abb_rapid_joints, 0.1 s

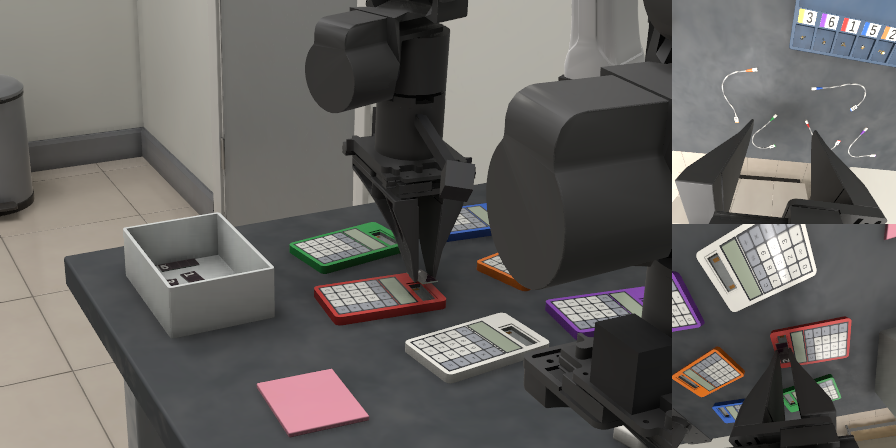R joints 20 10 114 56 92 112, 346 -158 31, 0 -3 -100, 100 -4 0, 14. L joints 2 26 75 80 91 2, 400 292 112, -1 2 -100, -1 100 2, 75. Camera 744 605 434, -35 -85 -39, -93 38 1
T_ROB_R: MoveAbsJ [20.0,10.1,114.1,56.4,91.7,112.4], vmax, fine, tool0;
T_ROB_R: g_MoveTo 13.5;
T_ROB_L: MoveAbsJ [1.6,25.9,74.8,80.0,91.1,2.5], vmax, fine, tool0;
T_ROB_L: g_MoveTo 75.0;

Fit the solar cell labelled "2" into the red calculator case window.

T_ROB_R: MoveAbsJ [19.9,10.2,114.2,55.7,91.3,111.9], vmax, fine, tool0;
T_ROB_R: g_MoveTo 12.9;
